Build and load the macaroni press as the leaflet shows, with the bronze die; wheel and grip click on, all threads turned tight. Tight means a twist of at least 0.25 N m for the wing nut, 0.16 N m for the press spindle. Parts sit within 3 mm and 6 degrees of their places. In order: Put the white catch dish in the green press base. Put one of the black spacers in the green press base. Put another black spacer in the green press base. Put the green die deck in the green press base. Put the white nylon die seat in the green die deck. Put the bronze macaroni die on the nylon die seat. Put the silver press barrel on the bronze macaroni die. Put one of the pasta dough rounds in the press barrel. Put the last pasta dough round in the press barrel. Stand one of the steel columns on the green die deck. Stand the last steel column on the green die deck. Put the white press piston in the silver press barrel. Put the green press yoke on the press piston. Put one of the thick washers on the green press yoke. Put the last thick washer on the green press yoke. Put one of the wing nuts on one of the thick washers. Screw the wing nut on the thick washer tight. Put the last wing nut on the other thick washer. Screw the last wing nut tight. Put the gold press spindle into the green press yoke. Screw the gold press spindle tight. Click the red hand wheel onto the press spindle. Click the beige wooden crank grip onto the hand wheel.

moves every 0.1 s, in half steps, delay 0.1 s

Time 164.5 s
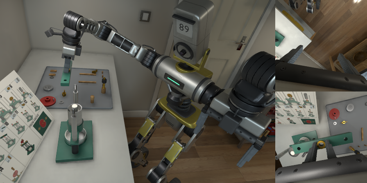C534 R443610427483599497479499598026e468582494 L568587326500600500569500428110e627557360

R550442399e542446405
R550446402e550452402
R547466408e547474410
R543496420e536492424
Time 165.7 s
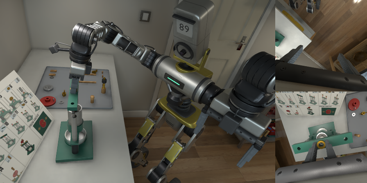C534 R459609393483598496478500598026e478574465 L568587326500600500569500428110e627557360

hold
R501502501
R504508502
R504512502499500499500
R503512500
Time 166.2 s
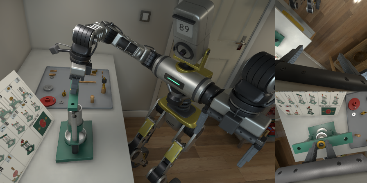C534 R459610394483598496479500598026e477574465 L568587326500600500569500428110e627557360

R500512500
R500514500
R501512501
R501510501
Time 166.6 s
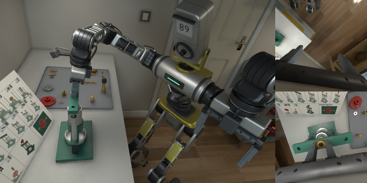C534 R459614394483599496478501598026e476576466 L568587326500600500569500428110e627557360

R500504500
hold
hold
hold
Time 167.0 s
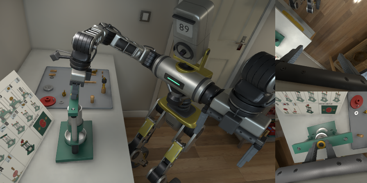C534 R459616394483599496478501598026e475577466 L568587326500600500569500428110e627557360

hold
R501500501
R503504500
R501506501
R501506501501500501500
hold
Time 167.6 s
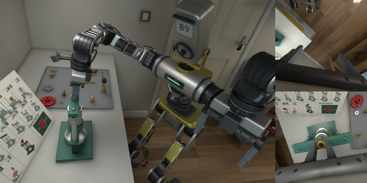C534 R459617394483599496478501598026e475577467 L568587326500600500569500428110e627557360

R501498499
hold
hold
R501500501
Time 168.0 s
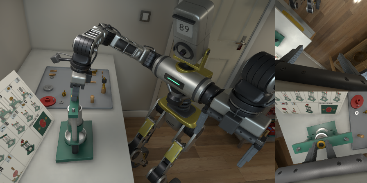C534 R459618394483598496478500598026e475577466 L568587326500600500569500428110e627557360

R501506501
R500510500
R500508500
hold
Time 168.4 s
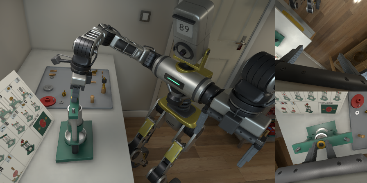C534 R459620394483598496478500598026e475578467 L568587326500600500569500428110e627557360

R501498501
hold
hold
R500500500500500500510
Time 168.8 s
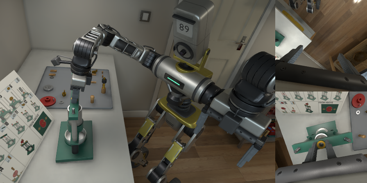C534 R459621394483598496478500598026e474579467 L568587326500600500569500428110e627557360

hold
hold
hold
R500492500
R501472501
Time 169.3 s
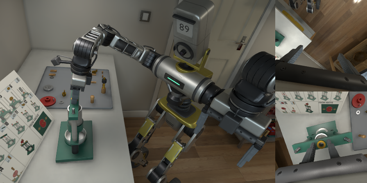C534 R459621394483598496479501598036e474579467 L568587326500600500569500428110e627557360

R493454513500504503500
R479442534500510506500
R461462560500520508500
R444506584498530513500
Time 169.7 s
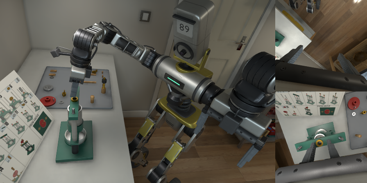C534 R458612397481598496482500598036e476575469 L568587326500600500569500428110e627557360

R436542598498534516506e474512591
R433554603500534514500e478518593
R436552603501534516500
R436552603504536516500
